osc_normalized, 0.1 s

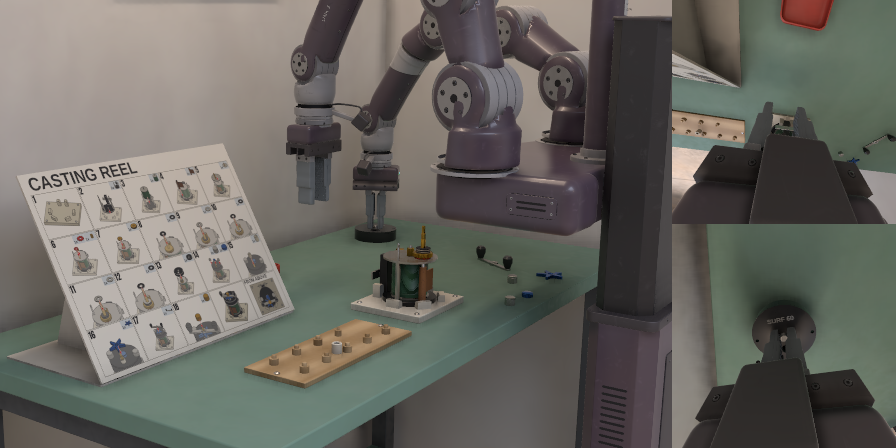R 537 -295 885, -1 0 -100, -90 -44 1, 11. L 394 131 1023, 0 0 -100, -1 -100 0, 32. Base. Camera -625 1550 1348, 55 -81 -21, -82 -57 1

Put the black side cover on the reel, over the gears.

[-0.001, -0.001, 0.015, 0.000, 0.000, 0.000, 0.83, 0.000, 0.000, 0.000, 0.000, 0.000, 0.000, 0.32, 0.000, 0.000, 0.000]
